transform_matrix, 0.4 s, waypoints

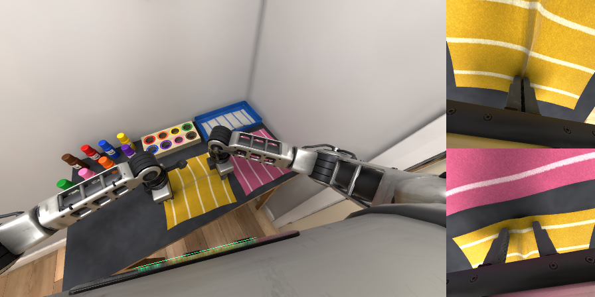R 368 -60 777, 0 0 -100, -98 -22 0, 40. L 324 139 773, 0 0 -100, -98 -21 0, 2. Base. Head -12 55. Camera 110 -15 1313, 56 -12 -82, -21 -98 0
right matrix: 0.215 -0.977 0.001 0.368 -0.977 -0.215 0.000 -0.060 0.000 -0.001 -1.000 0.777; gripper: 0.040
left matrix: 0.214 -0.977 0.003 0.324 -0.977 -0.214 0.000 0.139 0.000 -0.003 -1.000 0.773; gripper: 0.002
base: 0.000 0.000 0.000
head: -0.208 0.960

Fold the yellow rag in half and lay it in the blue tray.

right matrix: 0.215 -0.977 0.001 0.368 -0.977 -0.215 0.000 -0.060 0.000 -0.001 -1.000 0.772
left matrix: 0.216 -0.976 0.002 0.324 -0.976 -0.216 0.000 0.140 0.000 -0.002 -1.000 0.770; gripper: 0.000
head: -0.209 0.960
